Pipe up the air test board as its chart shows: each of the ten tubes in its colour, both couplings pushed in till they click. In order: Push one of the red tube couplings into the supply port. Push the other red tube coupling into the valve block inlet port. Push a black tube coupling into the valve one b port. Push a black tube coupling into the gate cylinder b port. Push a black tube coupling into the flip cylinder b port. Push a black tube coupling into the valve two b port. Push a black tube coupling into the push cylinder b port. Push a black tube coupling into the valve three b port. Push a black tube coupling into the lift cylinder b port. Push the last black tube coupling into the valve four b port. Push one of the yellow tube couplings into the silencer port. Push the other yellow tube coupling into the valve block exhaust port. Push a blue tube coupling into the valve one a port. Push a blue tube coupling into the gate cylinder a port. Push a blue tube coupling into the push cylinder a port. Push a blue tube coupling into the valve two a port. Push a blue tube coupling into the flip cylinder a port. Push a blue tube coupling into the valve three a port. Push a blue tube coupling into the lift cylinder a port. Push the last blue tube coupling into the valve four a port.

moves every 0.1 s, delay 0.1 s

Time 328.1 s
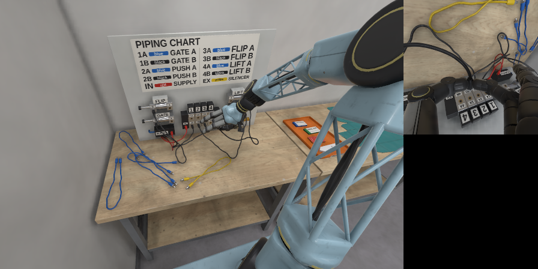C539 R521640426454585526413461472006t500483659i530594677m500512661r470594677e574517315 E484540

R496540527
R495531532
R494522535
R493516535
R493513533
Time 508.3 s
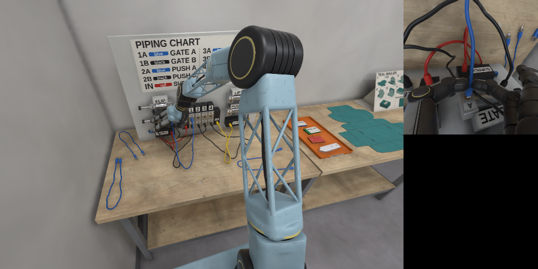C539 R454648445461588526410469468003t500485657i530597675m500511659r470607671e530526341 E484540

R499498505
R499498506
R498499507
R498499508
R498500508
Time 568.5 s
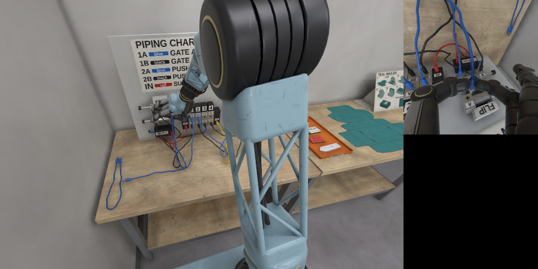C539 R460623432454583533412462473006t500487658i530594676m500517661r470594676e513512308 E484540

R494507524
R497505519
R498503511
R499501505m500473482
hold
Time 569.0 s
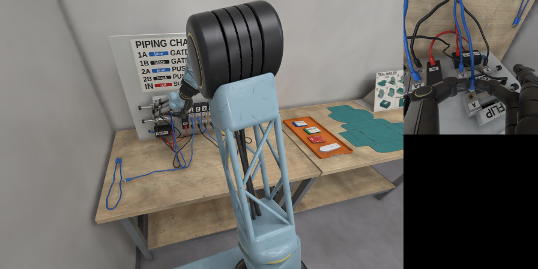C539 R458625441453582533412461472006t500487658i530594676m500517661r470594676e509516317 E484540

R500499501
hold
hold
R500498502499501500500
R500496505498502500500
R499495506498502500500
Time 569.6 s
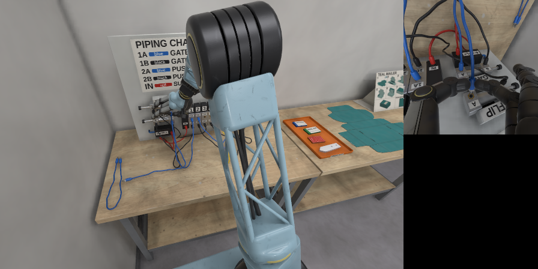C539 R457624442454582533412461473006t500487658i530594676m500517661r470594676e508517317 E484540

R499496506
R499497505499501500500
R499500504
hold
R499500500
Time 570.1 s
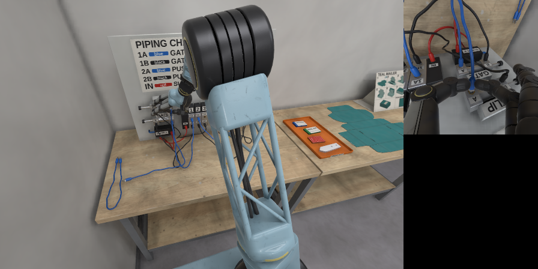C539 R457623444454583532411461476006t500487658i530594676m500517661r470594676e507518319 E484540

hold
hold
R500501501499499499500
R499501502
R499501503499499499500
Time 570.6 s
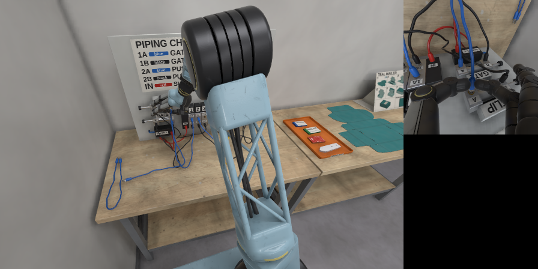C539 R457624445455584531411461475006t500487658i530594676m500517661r470594676e506518320 E484540

R499501502
R499501502
R499501503
R501498505501498501500
R502496507502496501500
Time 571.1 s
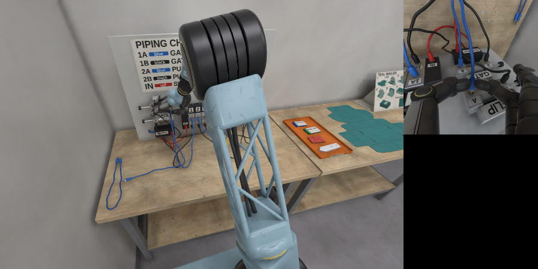C539 R456624446455584530411461474006t500488658i530594676m500517661r470594676e506519321 E484540

R501496507
R499497507e495503503
hold
Rt500516489m500472481
R500500503
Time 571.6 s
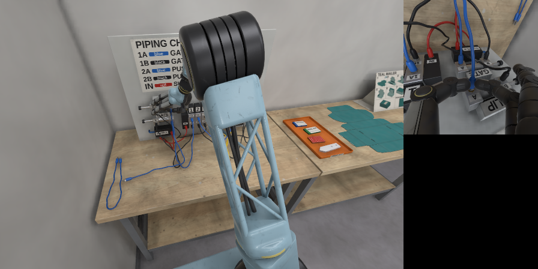C539 R456623448453583530413461471006t500488658i530594676m500517661r470594676e506520322 E484540

hold
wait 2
R500500503
R500500504
R500500504
R500500504t500512492m500478486
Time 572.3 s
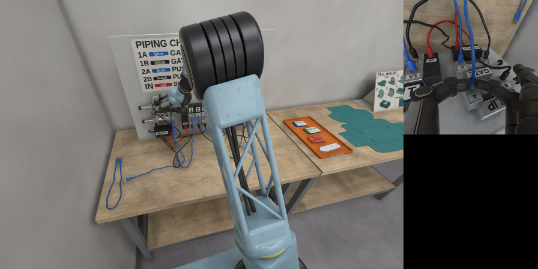C539 R456623448453583530413461471005t500488658i530594676m500517661r470595676e506520323 E484540

Rt500504498m500492496
R501502501499500499500t500499500m500500501
R499504498499499500500m500501500
R498506494500499500500m500500499
R497506492501498500500t500499500m500501500
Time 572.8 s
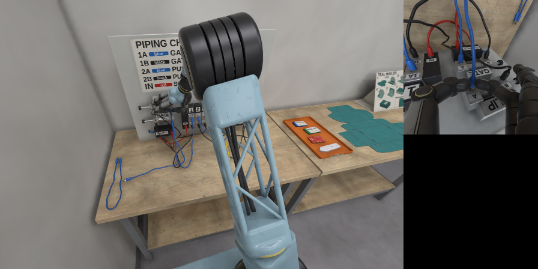C539 R456623448453583529413461470007t500487658i530594676m500518661r470595676e506520322 E484540

R495506491t500497500m500502500
R496504495500499500500t500495500m500504500
Rt500495500
Rt500496500m500501500
Rt500501500i500530481m500496499r500530481
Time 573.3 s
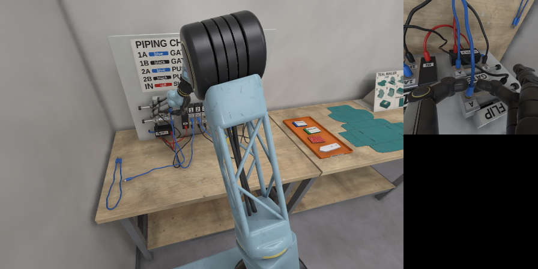C539 R455625445452583529414461468016t500482658i530594676m500522661r470595676e506519322 E484540

Rt500505500m500493499
Rt500505500
Rt500501500m500494499
Rt500498500m500495500
Rt500501498m500495497
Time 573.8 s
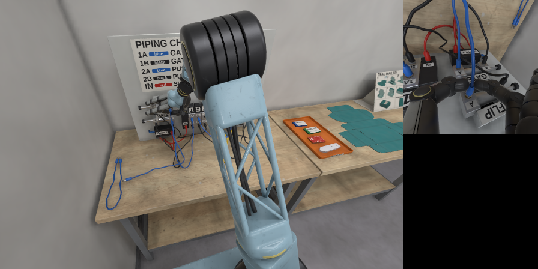C539 R455625445452583529414461468007t500485658i530624658m500515660r470624658e506519322 E484540

Rt500509495i500497502m500485491r500497503
Rt500516491i500493506m500476484r500493506
Rt500517490i500492506m500475483r500491508
Ri500492506r500492506
Ri500492506r500492506
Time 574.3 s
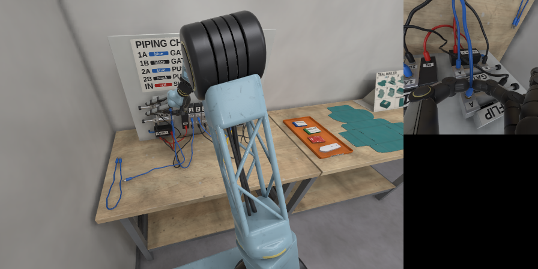C539 R455625445452583529413461468002t500486657i530617663m500512659r470618663e506519322 E484540

Rt500516491i500492505r500493505
Ri500492505
Ri500492505m500475483
Ri500492505r500501499
Ri500492505
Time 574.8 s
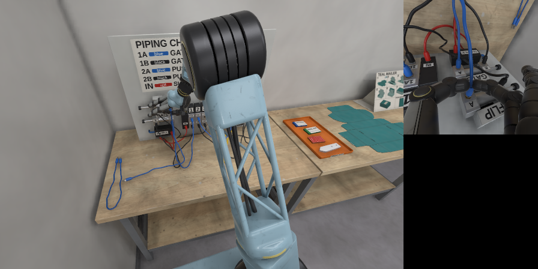C539 R455625445452583529413461468002t500486657i530606671m500512659r470606671e506519322 E484540

R500499501
R500498502
R500497503
R499497505
R498498506
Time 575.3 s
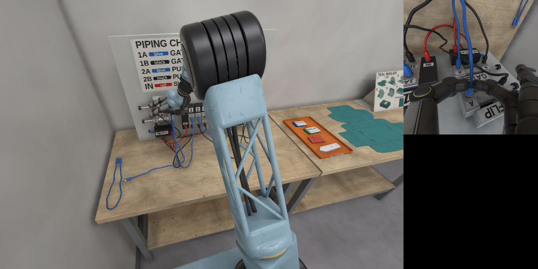C539 R455625445452583528414461468002t500486657i530599675m500512659r470603673e506520322 E484540

R498498507
R498499508
R498499509
R498499510
R498499508
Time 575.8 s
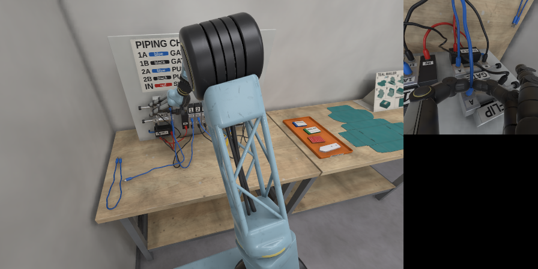C539 R454625447452583528413461468002t500486657i530599675m500512659r470603673e505520323 E484540

hold
hold
R498499507t500514492i500502499m500477486r500504498
R499499506t500508496i500512493m500486493r500513491
R499499504t500497500i500516490m500501499r500519486
R499499502t500490502i500522484m500509501r500514489
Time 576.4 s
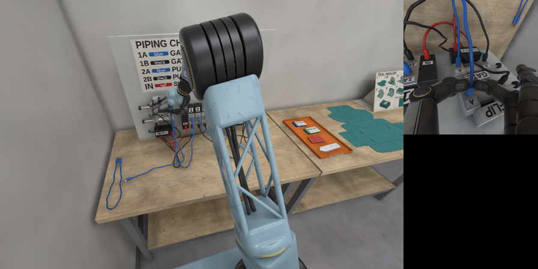C539 R454625447452583529414461468003t500486657i530605672m500513659r470610669e506520323 E484540

R500499500t500486503i500517487m500513501
R501498495t500487502m500513501r500506494
R503494487t500493500m500505501
R504489481t500499499
R506484473m500498500
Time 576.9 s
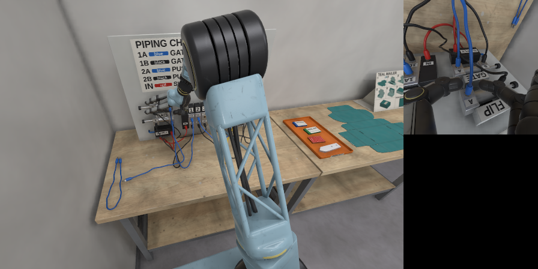C539 R455623443452583529414461468029t500472658i530625657m500525660r470623658e508517318 E484540

R508480466t500501500m500500499
R510480458t500497500m500504500
R510484452t500493500m500508500
R510491449t500490501m500510501
R511496447t500488506m500511506
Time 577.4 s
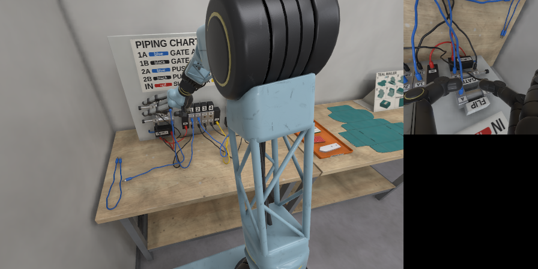C539 R460614421452583529414461468036t500470658i530625657m500529660r470624657e521507297 E484540

R509498447499500498500t500490508m500510509
R504498448499500496500
R494498451498500492500
R485496456498501489500
R479495464498502487500
